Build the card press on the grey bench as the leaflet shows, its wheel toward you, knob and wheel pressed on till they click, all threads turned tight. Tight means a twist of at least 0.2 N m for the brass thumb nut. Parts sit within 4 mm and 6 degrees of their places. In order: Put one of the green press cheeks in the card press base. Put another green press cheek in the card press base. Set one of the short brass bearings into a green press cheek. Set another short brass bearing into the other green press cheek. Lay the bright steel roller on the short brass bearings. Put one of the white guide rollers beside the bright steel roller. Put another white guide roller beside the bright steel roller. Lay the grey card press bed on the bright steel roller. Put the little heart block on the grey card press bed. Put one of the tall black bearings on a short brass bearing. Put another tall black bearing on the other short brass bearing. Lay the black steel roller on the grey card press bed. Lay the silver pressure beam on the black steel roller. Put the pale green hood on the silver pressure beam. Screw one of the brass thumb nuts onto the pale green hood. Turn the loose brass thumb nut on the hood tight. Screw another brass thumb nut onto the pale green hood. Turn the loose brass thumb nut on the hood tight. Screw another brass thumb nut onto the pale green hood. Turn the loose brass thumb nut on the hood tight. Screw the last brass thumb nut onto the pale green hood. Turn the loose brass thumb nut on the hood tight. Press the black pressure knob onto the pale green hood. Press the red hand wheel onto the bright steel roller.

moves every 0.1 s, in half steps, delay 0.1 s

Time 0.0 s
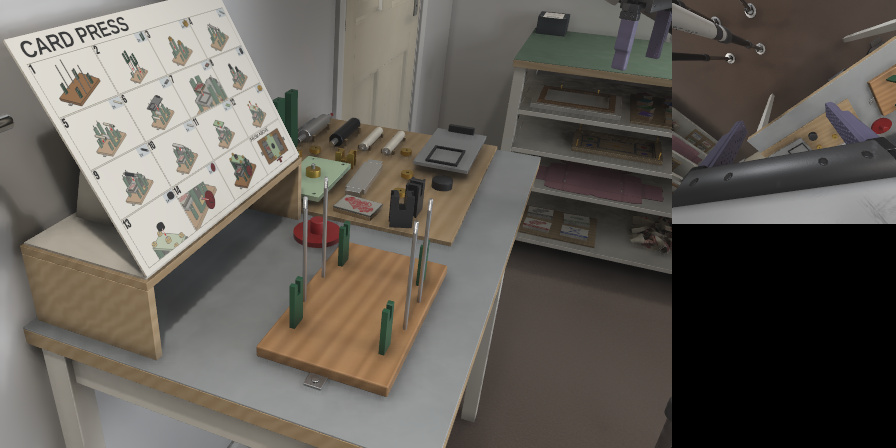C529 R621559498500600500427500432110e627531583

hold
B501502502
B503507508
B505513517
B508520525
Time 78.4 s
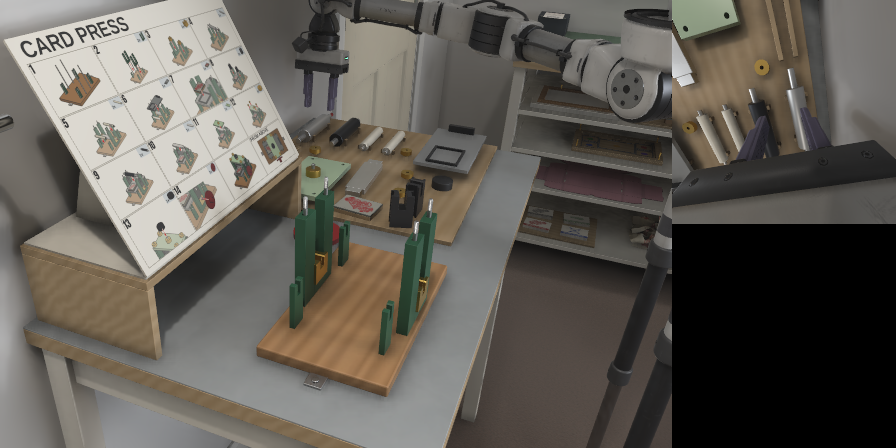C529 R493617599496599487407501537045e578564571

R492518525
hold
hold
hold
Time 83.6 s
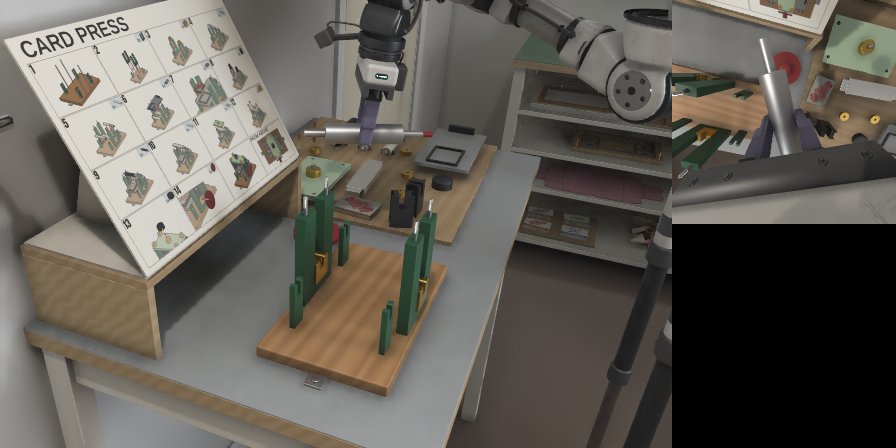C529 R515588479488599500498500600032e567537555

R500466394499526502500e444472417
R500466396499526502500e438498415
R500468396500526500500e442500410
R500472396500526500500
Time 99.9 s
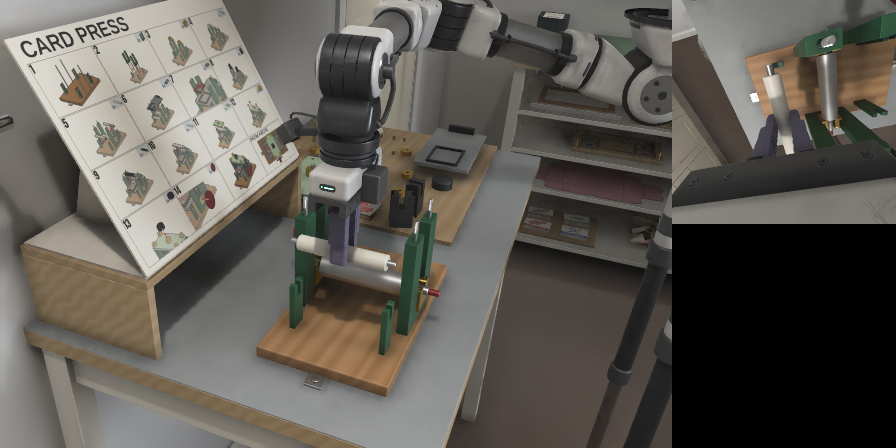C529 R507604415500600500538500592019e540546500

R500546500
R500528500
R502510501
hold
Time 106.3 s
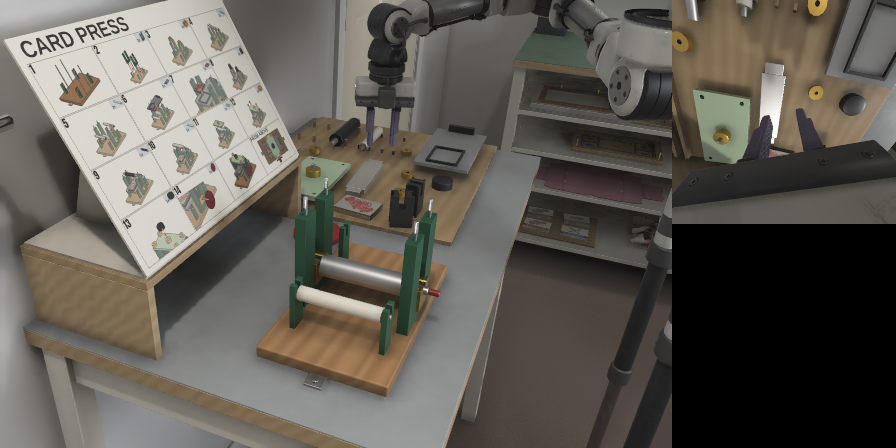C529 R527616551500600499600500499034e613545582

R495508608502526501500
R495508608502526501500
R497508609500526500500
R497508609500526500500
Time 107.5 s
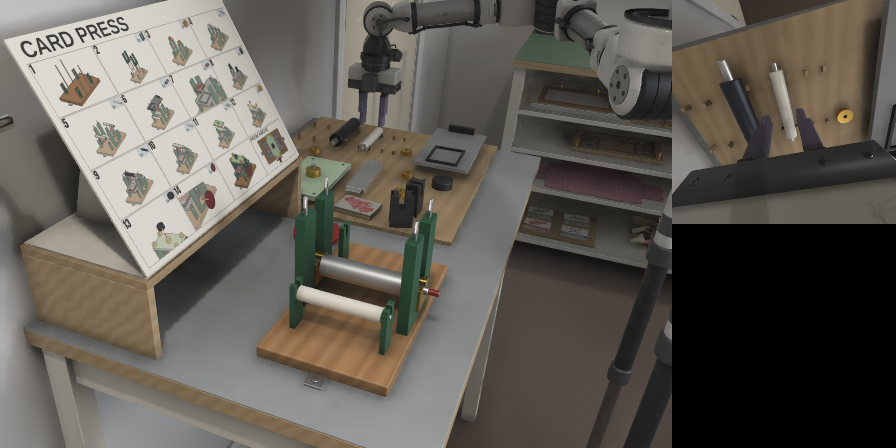C529 R525623594500600500593500463034e615552584

hold
hold
R501526498
R501550498498502499500
R501554498
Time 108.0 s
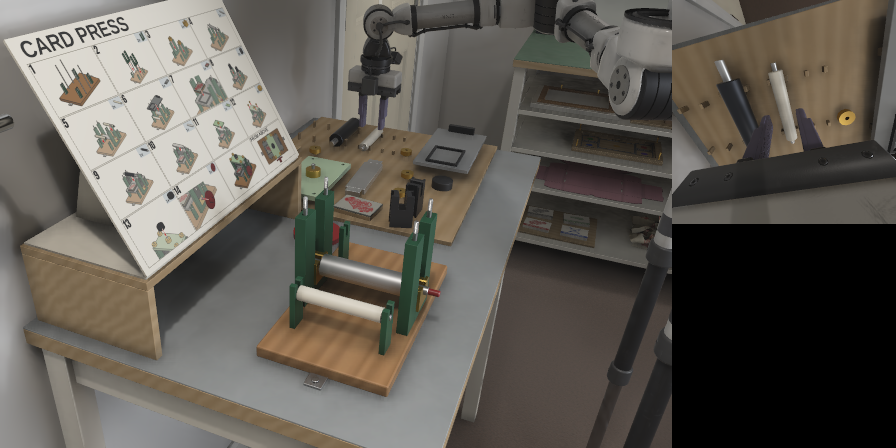C529 R525628594500600500593500463034e614554584

R500540500
R500522500
hold
hold
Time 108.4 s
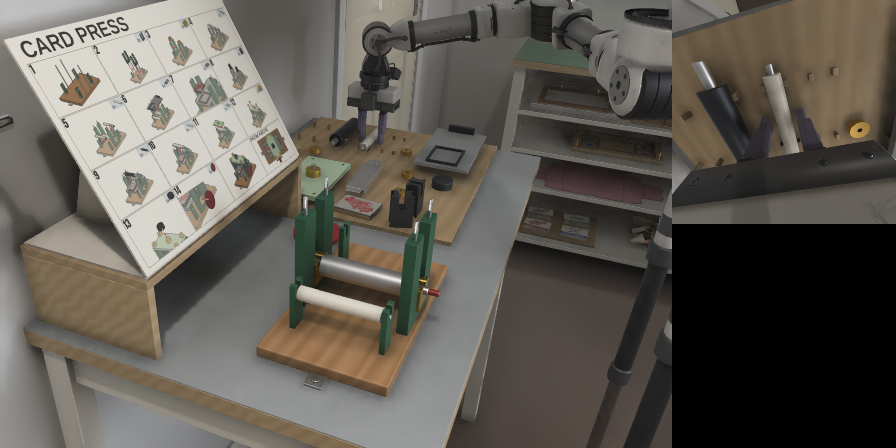C529 R525634594500600499593499463034e614557584

R500500500500500500474
hold
hold
hold
hold
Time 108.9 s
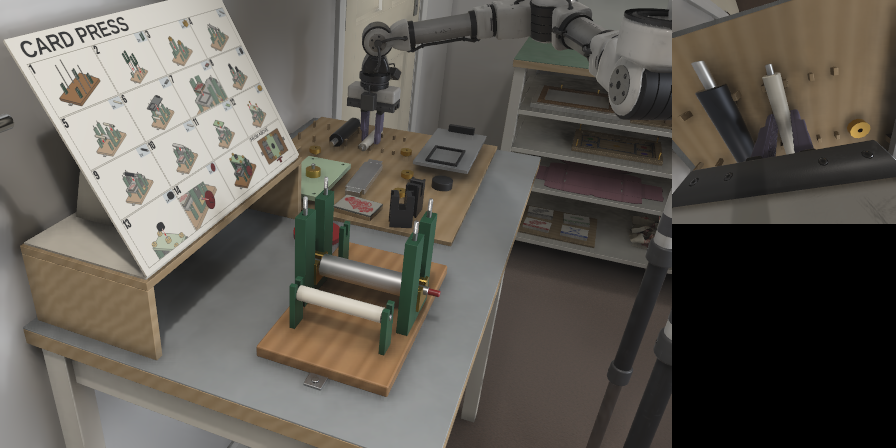C529 R525634594500600499593499463019e614557584

hold
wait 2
R500478500
R498456493500498500500
R493448459500486500500
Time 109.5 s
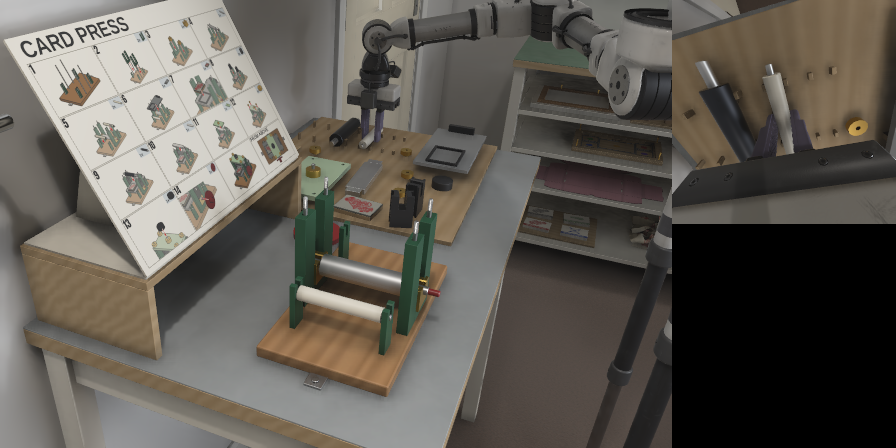C529 R525629594500600499593499463019e614555584

R488456424500476500500
R481470401500468500500
R480480392500466500500
R479486389500464500500e468498493
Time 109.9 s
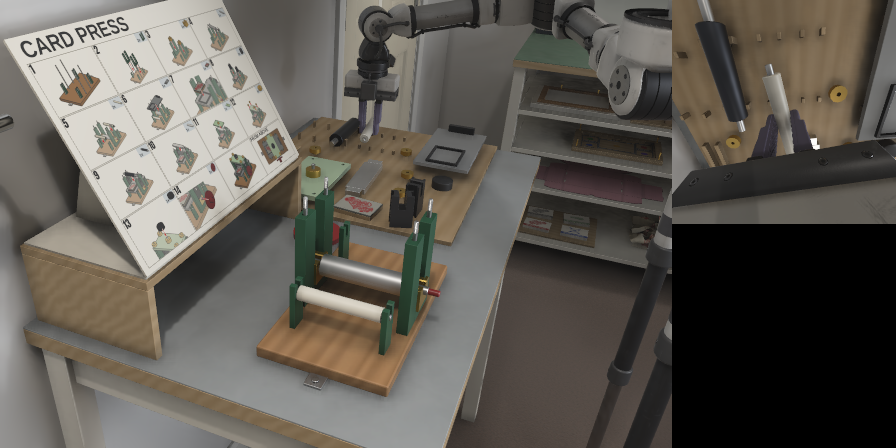C529 R521622575500600500599500483019e611550583

R479486389500464500500e465498492
R481488388498464499500
R481486388498464499500
R483486389500464500500
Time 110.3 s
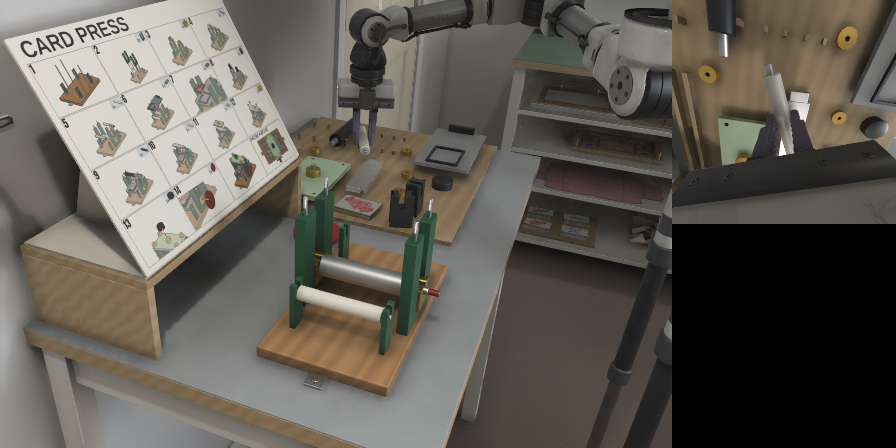C529 R517620551500600500600500509019e603549581

R486486387500464500500
R490486387500464500500
R494486388498464499500
R498486387498466499500
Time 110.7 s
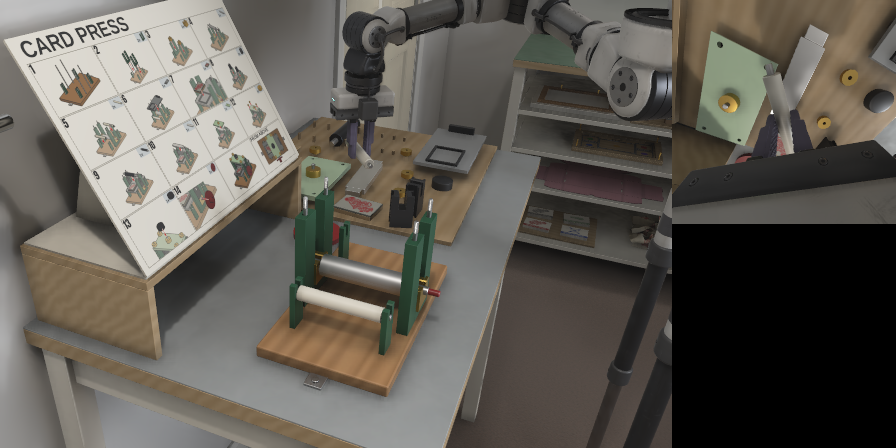C529 R515617528500600500594500535019e592546576

R500486388498466499500
R503484387499464502500
R505484387499464502500
R509486389500464500500e438500458
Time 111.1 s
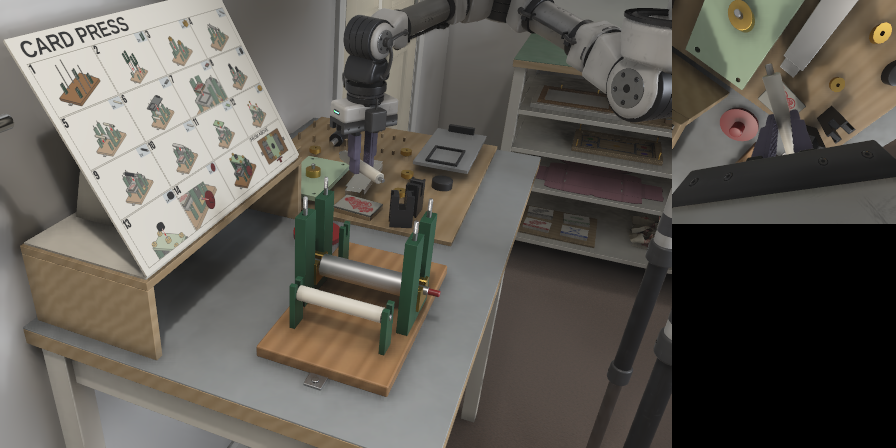C529 R516614504500600500582500558019e580545569

R513486388500464500500
R514486386498464499500
R515484387498464499500
R517486388500466500500
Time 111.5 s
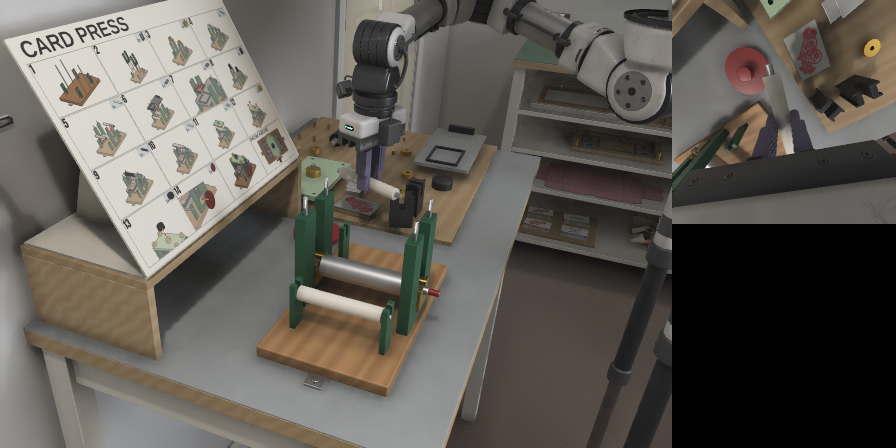C529 R519611481501600499564500577019e567544558

R517486389500466500500
R516486391500466500500
R515490400498468499500
R511510432497478501500
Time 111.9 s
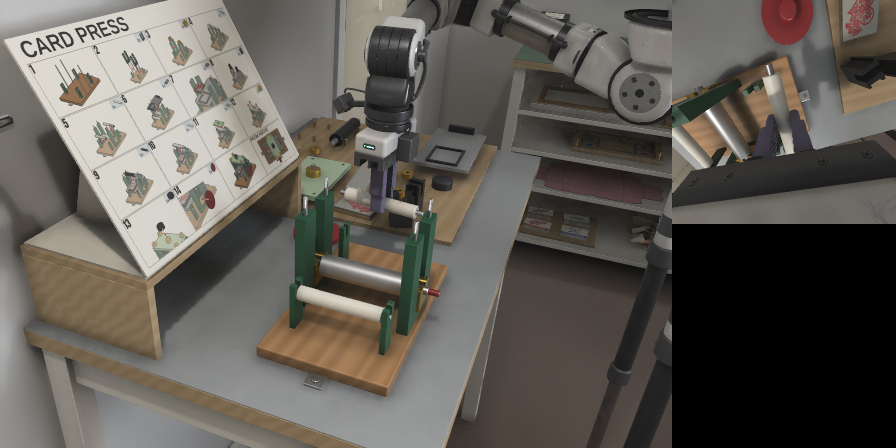C529 R523608458501600500543500590019e555543543

R505528466497488501500
R501524490
R501510498500500500500
hold
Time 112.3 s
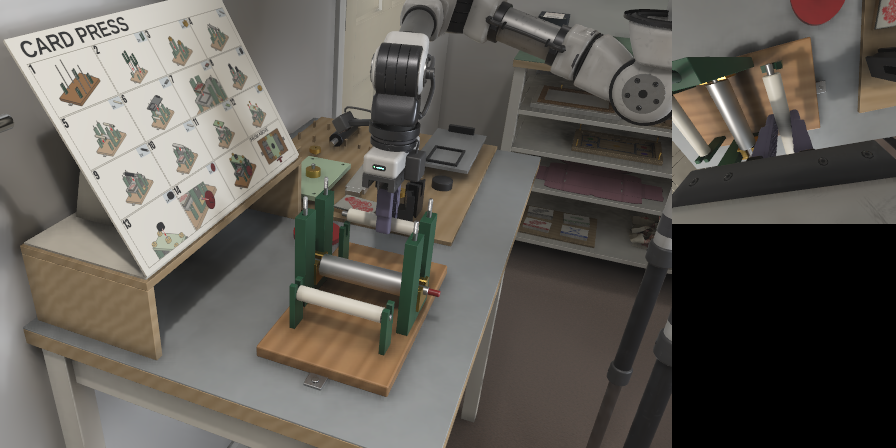C529 R524612454500600499538501592019e553545541

R500500500
hold
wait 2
R497504501
R497512501
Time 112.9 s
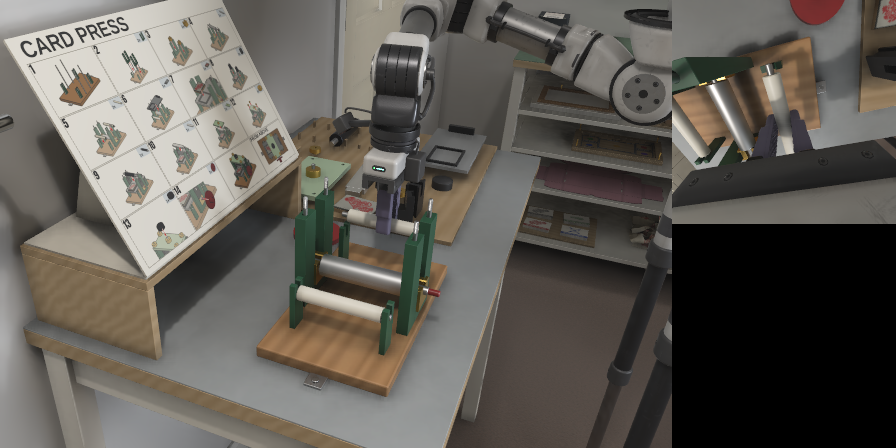C529 R524613454500600499539501592019e552545540

R498516499
R500514500
R500508500
hold
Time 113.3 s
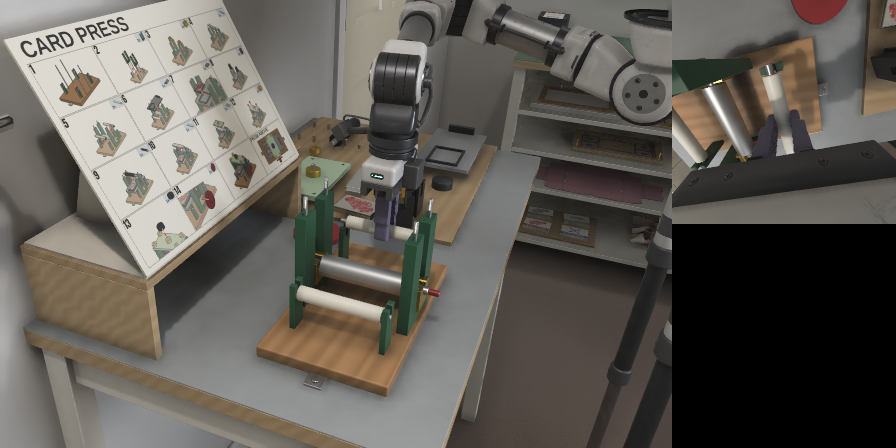C529 R523615454500600499539501592019e552546540

hold
hold
R500510500
R500522500
R500526500
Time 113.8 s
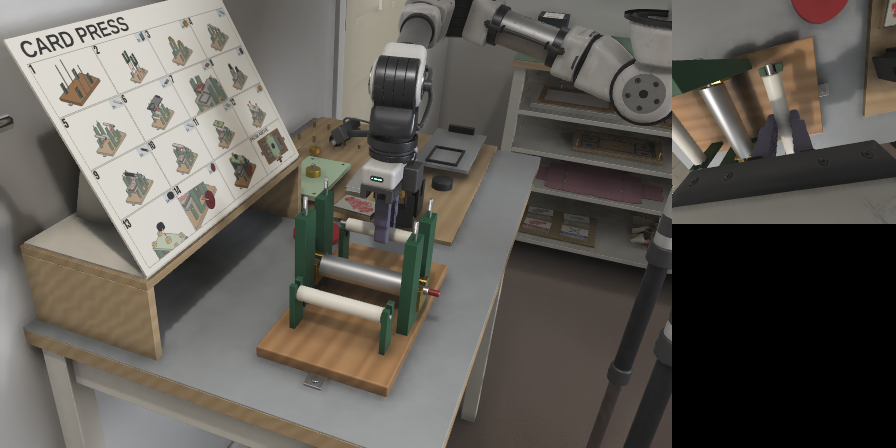C529 R523618454500600499539500592019e552547540

R500524500
R500516500e496514499
Re498508499
hold
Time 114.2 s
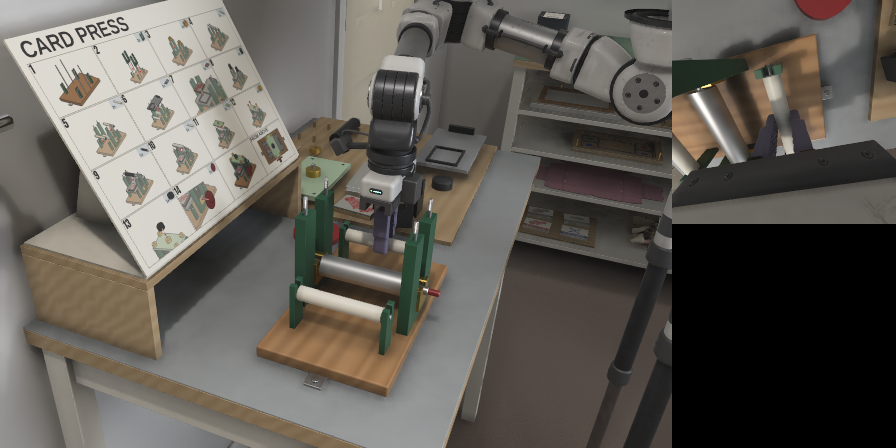C529 R523621454500600499539500592019e551549540

hold
R500502500500500500515
hold
hold
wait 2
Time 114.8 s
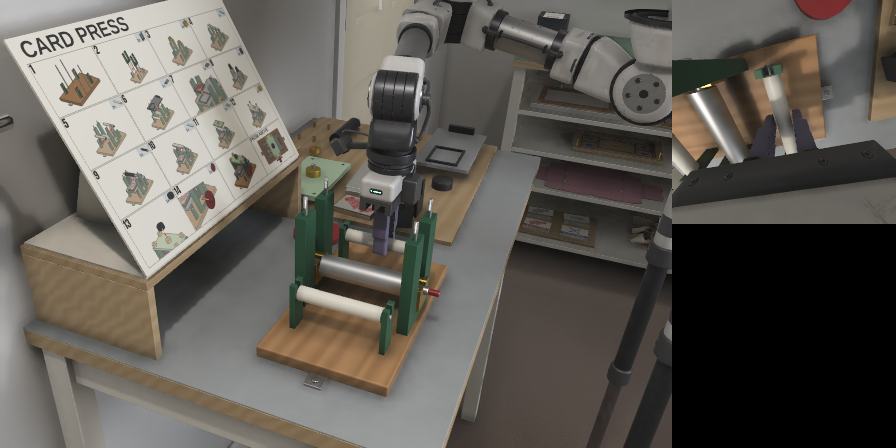C529 R523621454500600499538500592034e551550540

hold
R500496500
R500478500
R502460507
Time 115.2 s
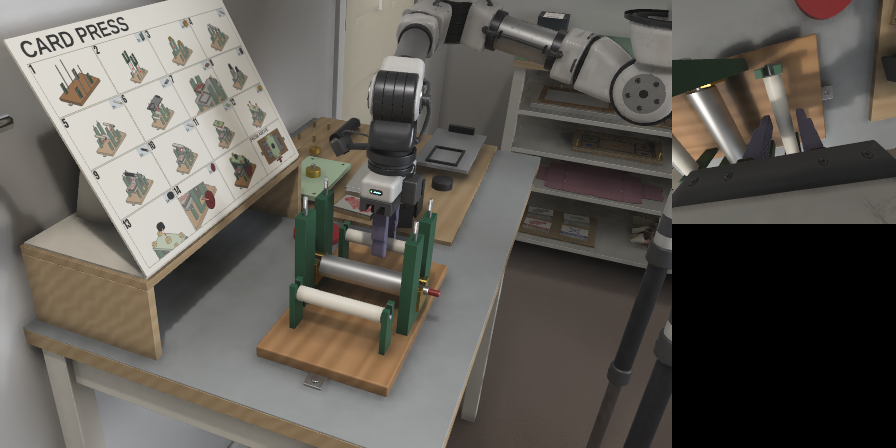C529 R523620454500600499538500592034e551549540

R512450534
R525452563
R533472589
R537494602501500498497
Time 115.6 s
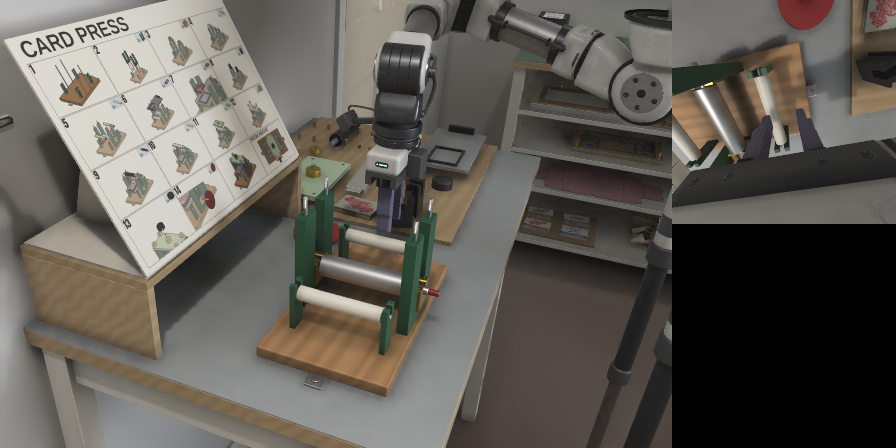C529 R527611463500600499539501592034e560544551

R540506607e579506584
R542506605e586512582
R540506605502498501500
R540506605
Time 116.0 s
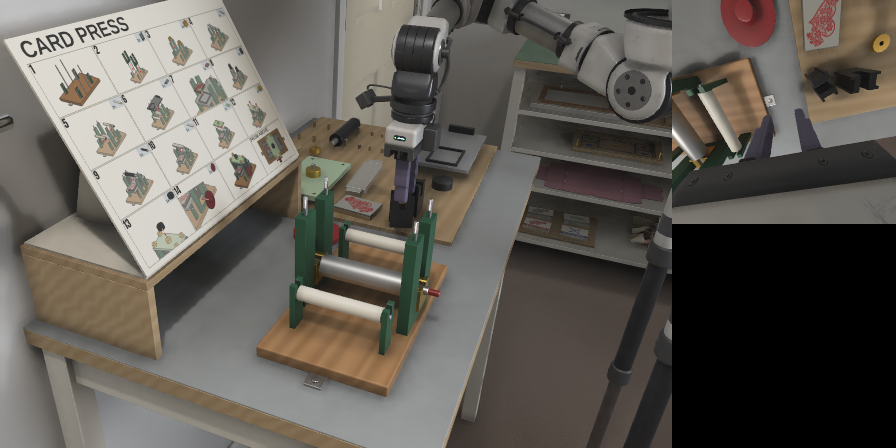C529 R535611485500600499538501592031e578545568

R539506602
R538506600
R537506595501500498497
R536504593
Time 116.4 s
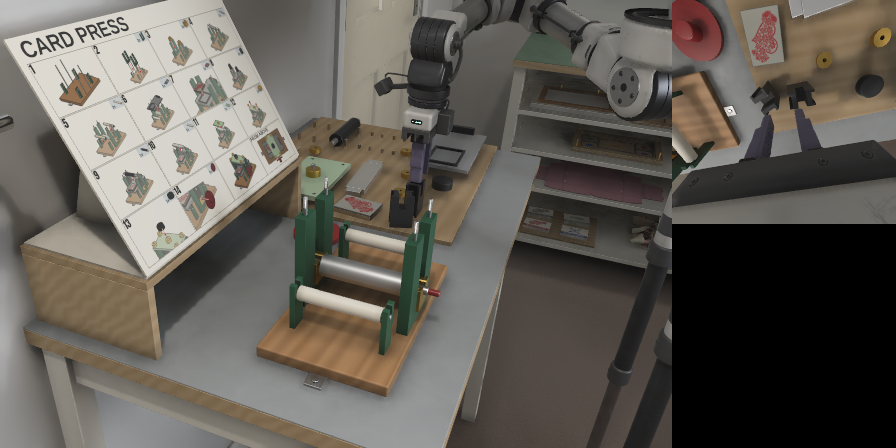C529 R542612506500600499538501593031e601547580

R535504590e600516528
R533504589
R534506586
R533504583
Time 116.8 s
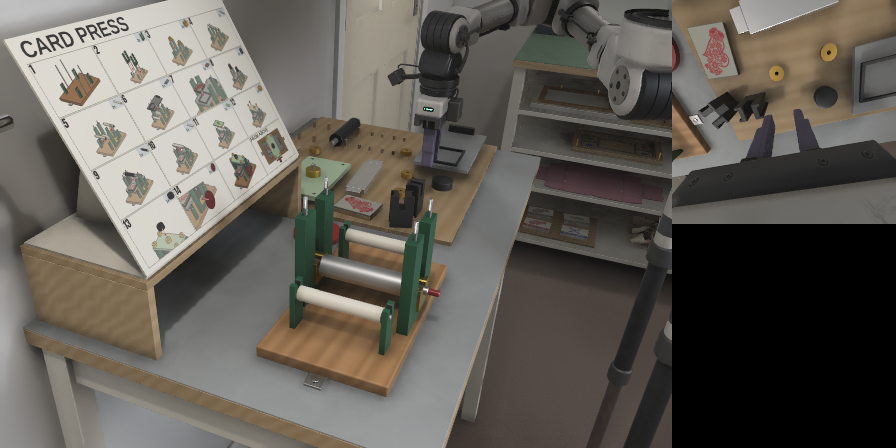C529 R549613525500600499538501593028e622550584

R532504581
R530504578
R529504576
R528504573
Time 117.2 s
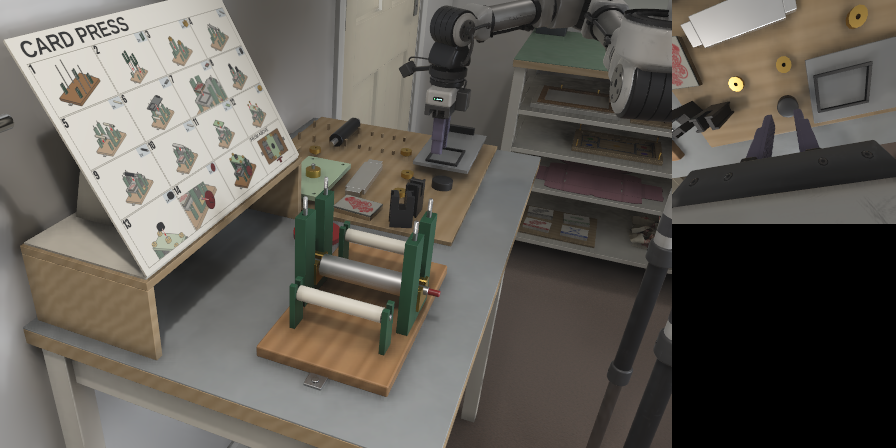C529 R556614542500600500538500593028e639552584

R528504573
R527504570
R525502568
R526502566500498500500
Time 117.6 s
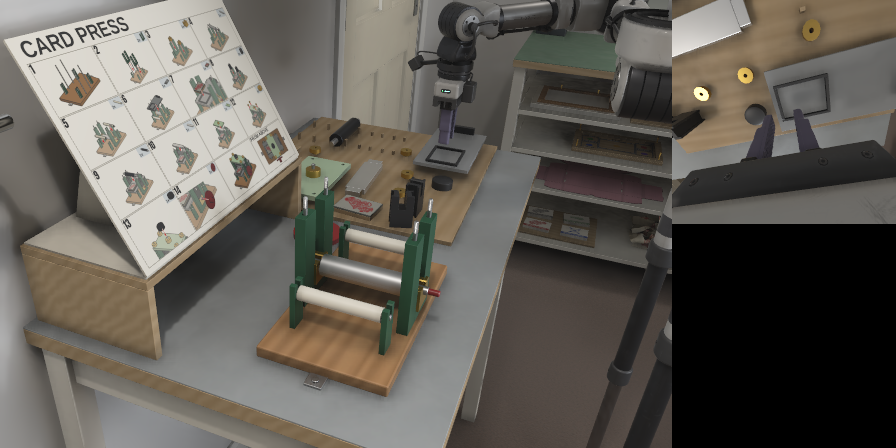C529 R561615557500600499538500593028e650553582

R526502566e539516490
R526504566e539514490
R526504566
R526504566
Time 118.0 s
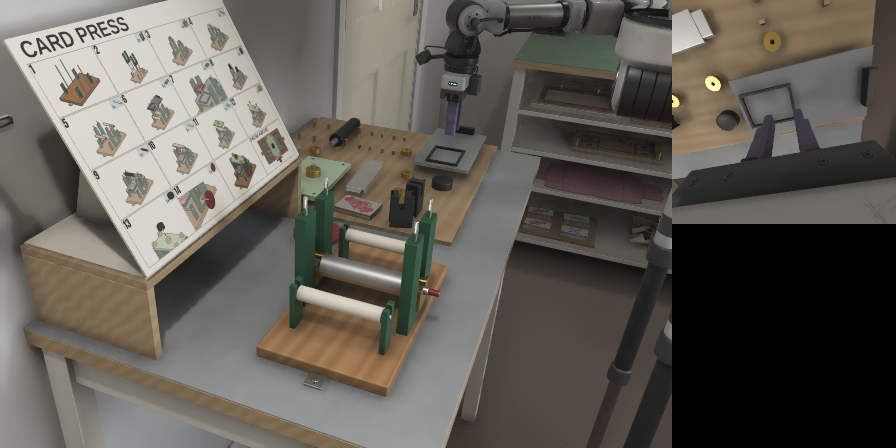C529 R567616571500600499537501593028e659556580

R524502565
R526502566
R526502566
R526504566
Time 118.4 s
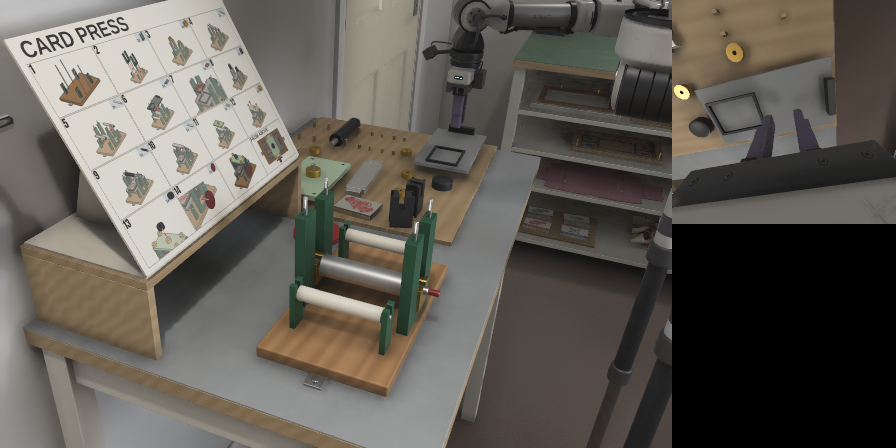C529 R572616585500600499537501593028e664557578

R524504565
R524502561
R516502539
hold
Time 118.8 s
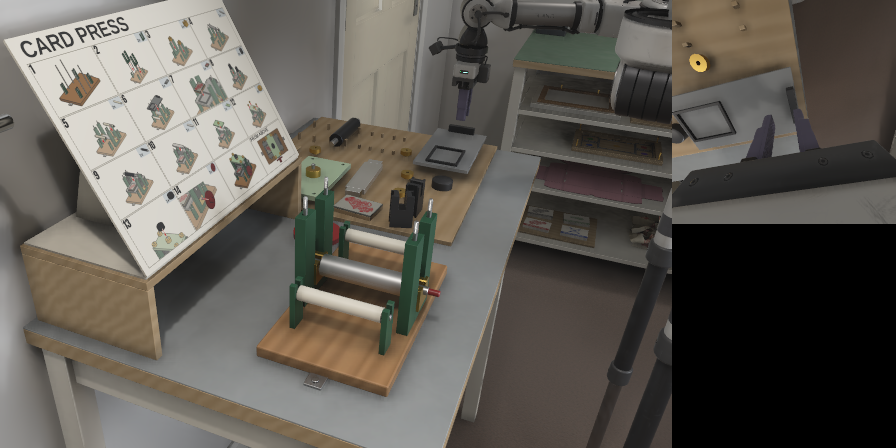C529 R577617598500600499537501593028e666557577

R500500500
hold
hold
hold
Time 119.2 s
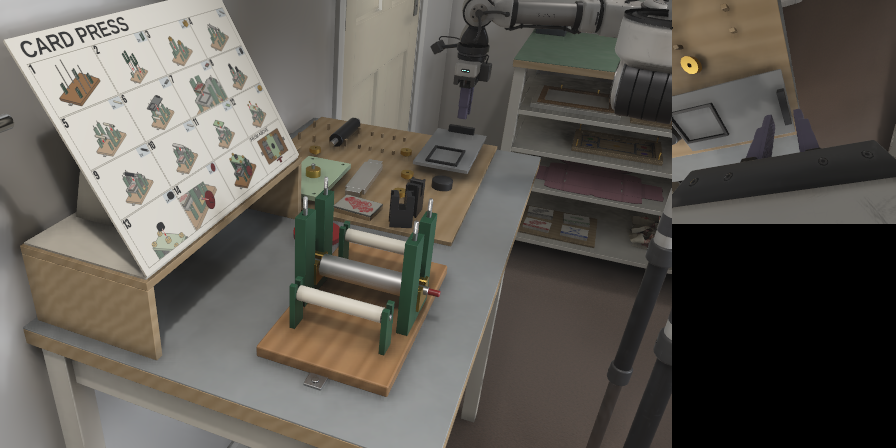C529 R577617598500600500537500593028e666557577

hold
R500524500
R497548501
R497552501500498500500
R500540500
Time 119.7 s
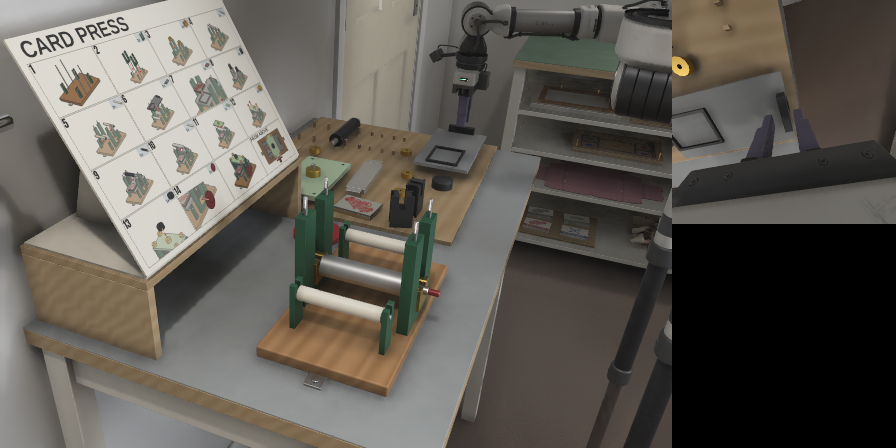C529 R577624599500600499536500593028e666561578

R500522500
hold
hold
R502498501500500500472
hold
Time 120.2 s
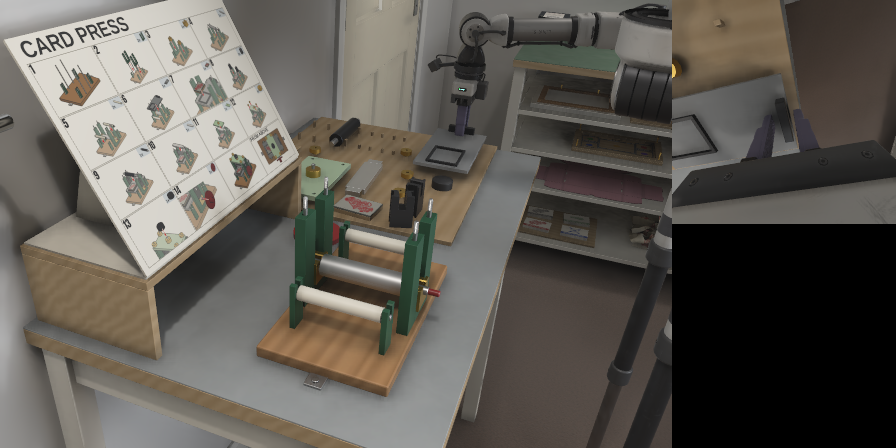C529 R577627599500600500536500593028e666562578

R500500500
hold
hold
hold
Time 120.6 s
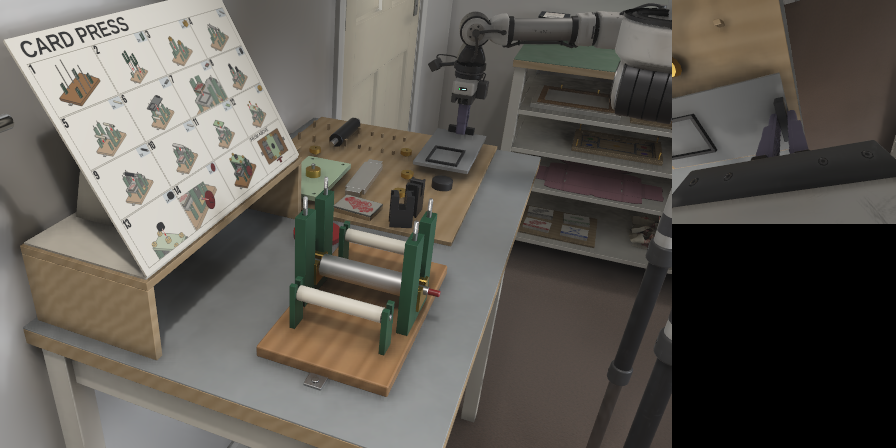C529 R577627599500600500536500593012e666562578

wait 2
R499480497
R496458488
R484450454e496480501
R470458420e484482505
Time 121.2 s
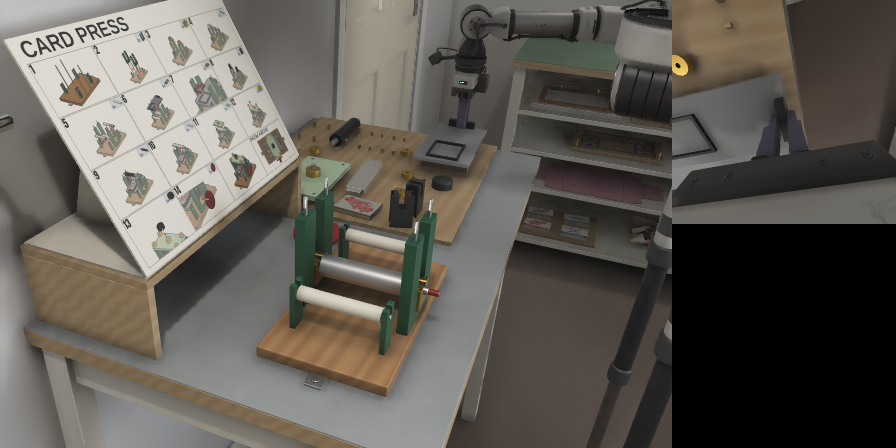C529 R576621595500600500536500593012e666559577

R462464402e471480509
R460464400498502499500e466480512
R463464398
R463464398
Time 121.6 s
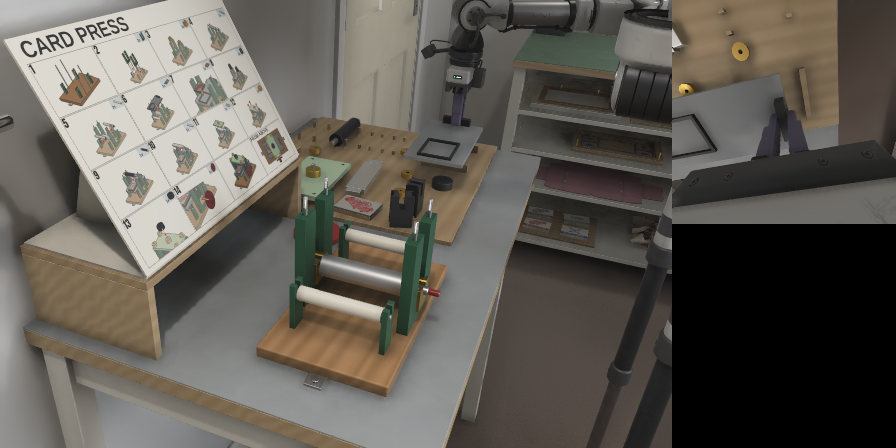C529 R568613574501600501537499593012e659554580

R462464400
R462466400
R460466400
R460464400
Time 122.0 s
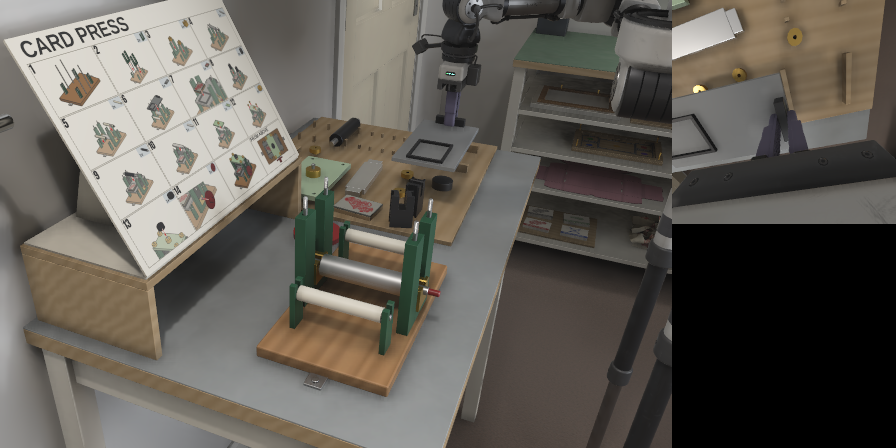C529 R560606553501600500537499593012e646548582

R461464398
R463464398
R462464400e408470496
R460464400e404470490
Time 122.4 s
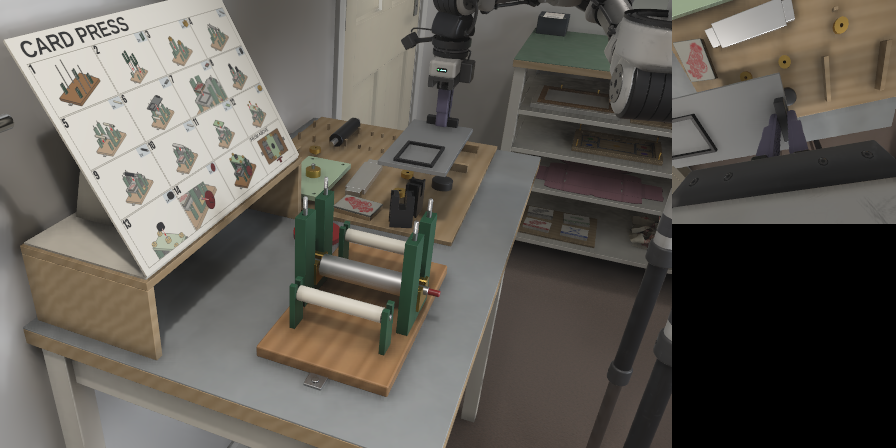C529 R553598532501600500537499593012e628540582

R460464400
R460464400e401470475
R460464400e392496476
R462464400e392498469
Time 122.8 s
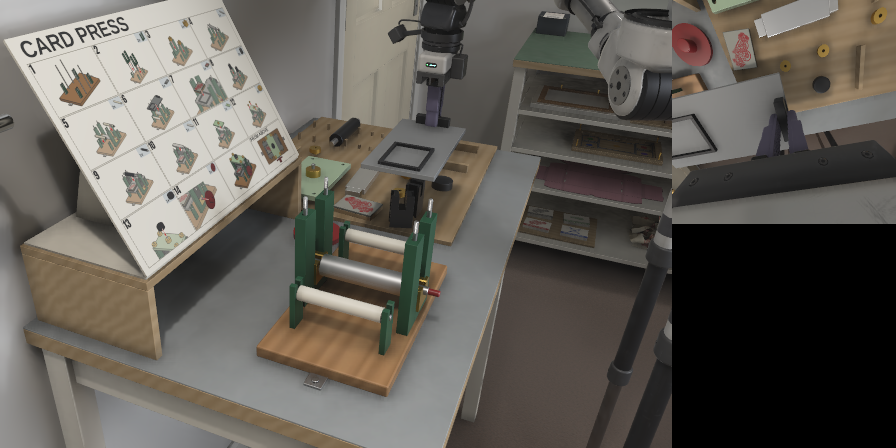C529 R544591511501600500537499593012e606535577

R462464400497502501500e398486459
R460462400e394498451
R460464400e397500443
R460466402e410484435
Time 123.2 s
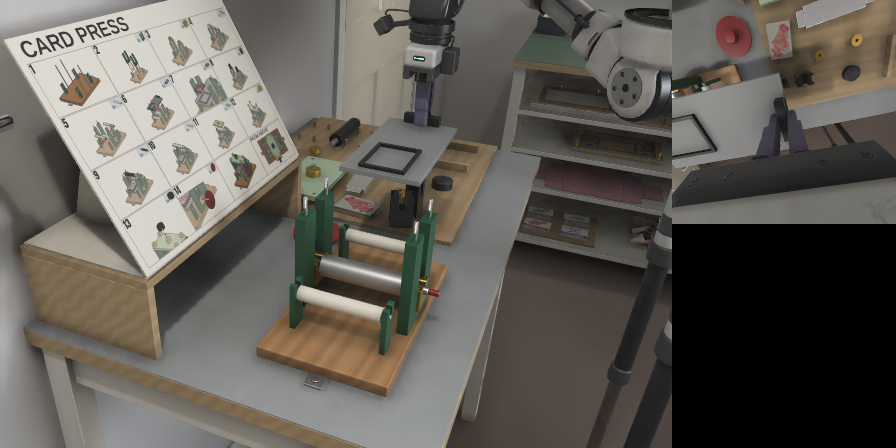C529 R537584490501600500538500592012e584533567

R462464400e419476428
R462464400e415500427
R463476405e420510426
R465492412e435504429
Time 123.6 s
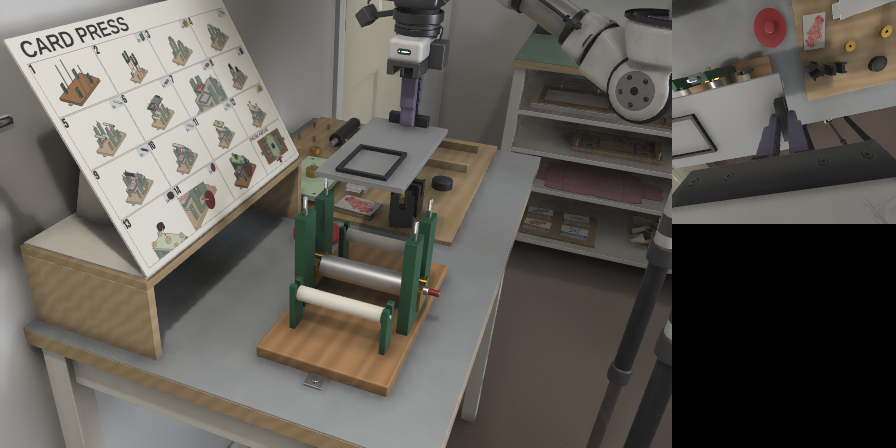C529 R529577469501600500538499592012e566531551

R475518432e455504447
R484540454e469516468
R491552478
R494554492
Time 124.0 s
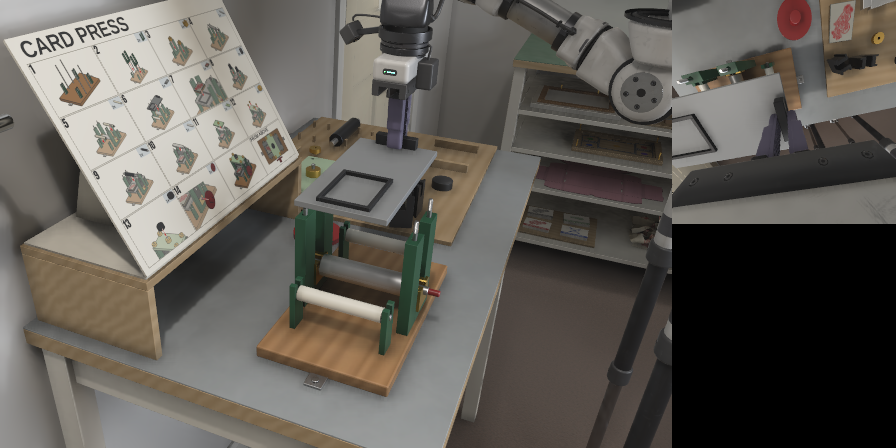C529 R525584458501600500538499592012e558534543

R499552497
R501550498
R500550500
R500550500
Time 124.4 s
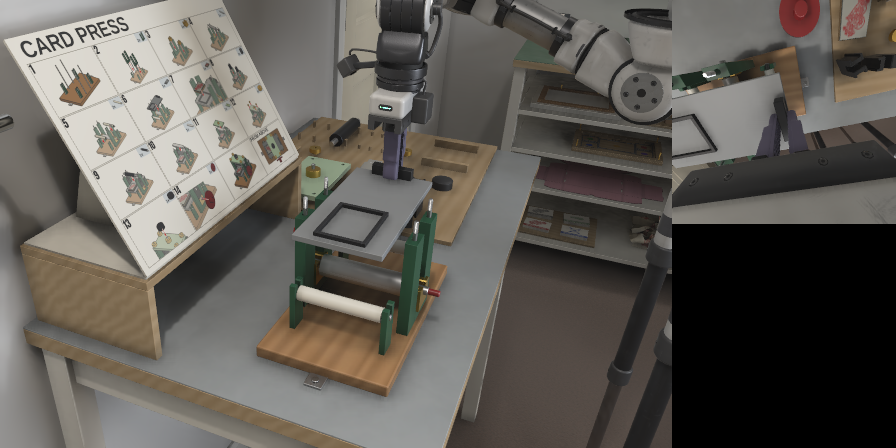C529 R525595458501600500538500593012e557538543

R500550500
R500548500
R500550500
R500546500
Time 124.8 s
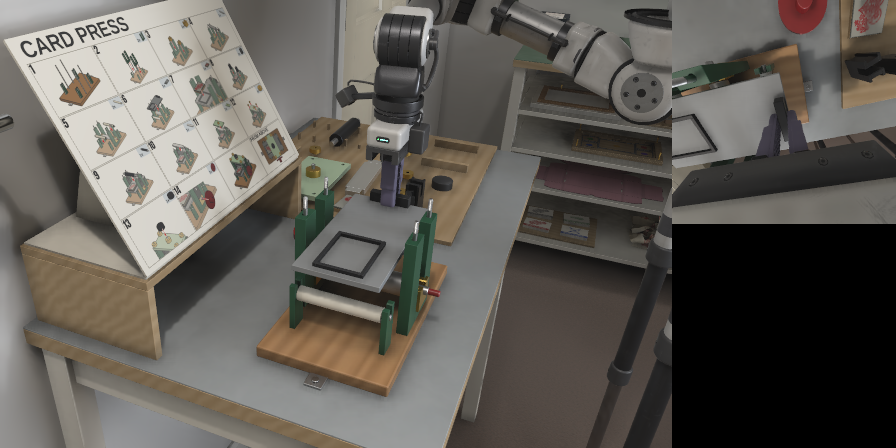C529 R525606458501600500538500593012e555543544

R500528500
R500510500
hold
hold
hold
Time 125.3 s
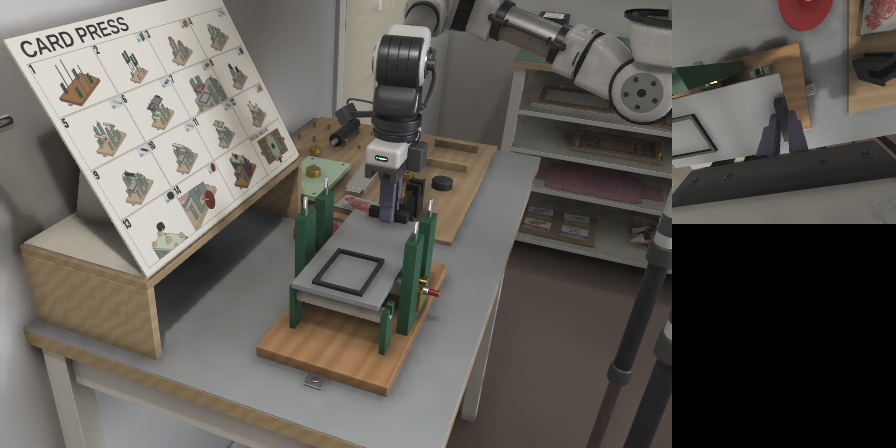C529 R525610458501600500538500593012e555544544

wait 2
R501504498497500501500
R501510498
R501516498497502501500
R501516498
hold
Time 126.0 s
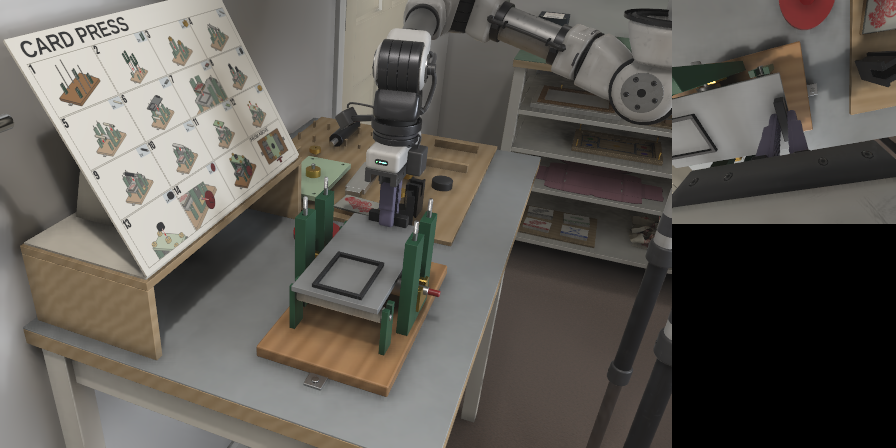C529 R525613458500600499539501592012e554546544

R500502500
hold
hold
R500500500500500500515
hold
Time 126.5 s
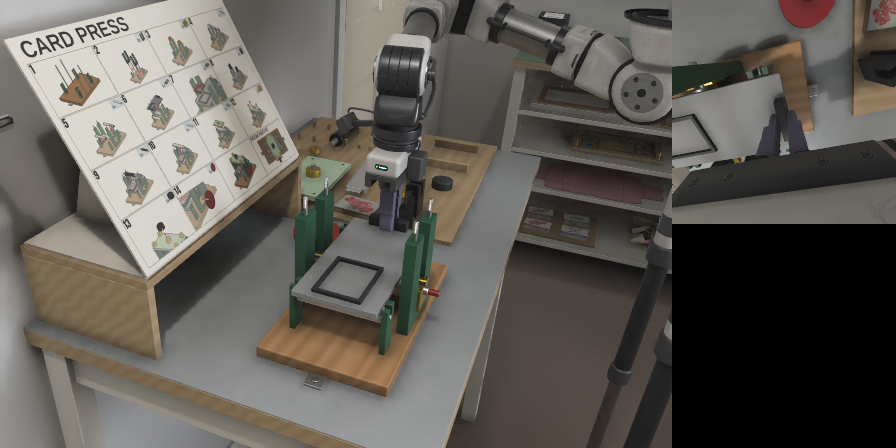C529 R525614458501600499539500592012e554546544

hold
hold
hold
hold
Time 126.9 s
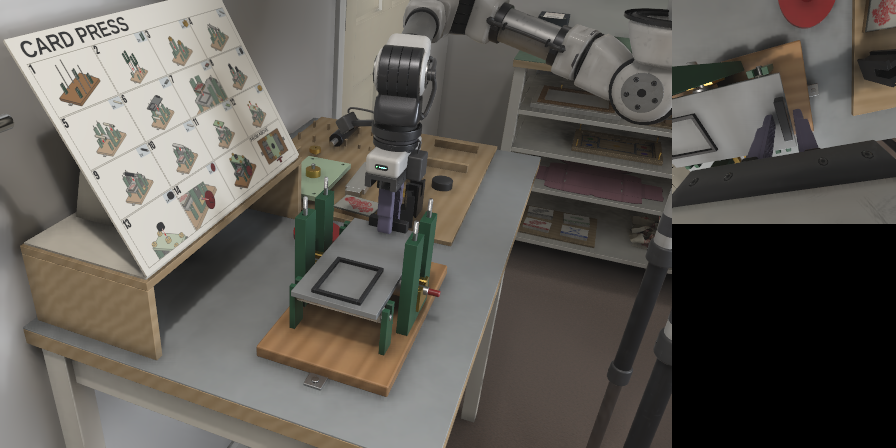C529 R525614458500600499539501592027e554546544

R500492500
R500476500
R497462514500500500511
R493456540
R489472564500502500527
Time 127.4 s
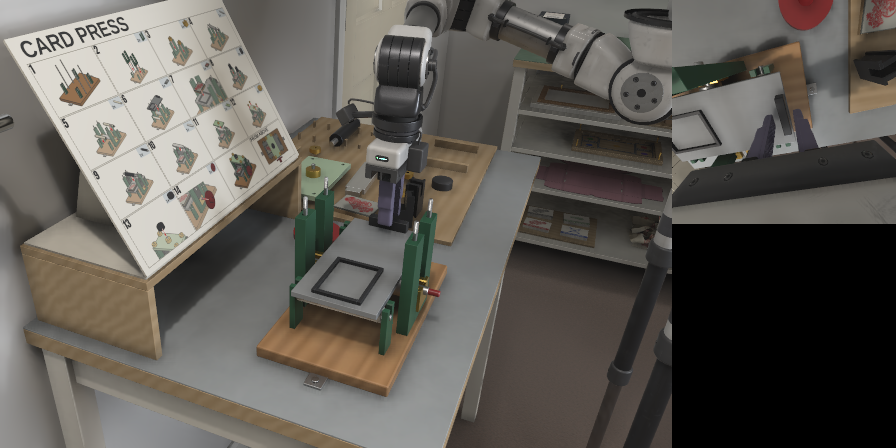C529 R524608459500600499539501592027e557543547

R487502582500504500500e542512557
R486526590500506500535
R483534593
R483532593500504500510
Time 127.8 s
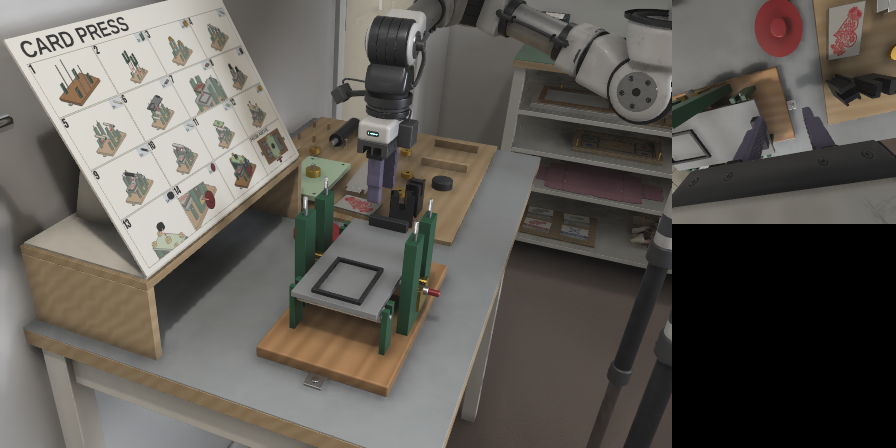C529 R521609477500600499542501591064e567546559

R483532593500504500500
R483532593502506501500
R483532593
R486536584500504500500
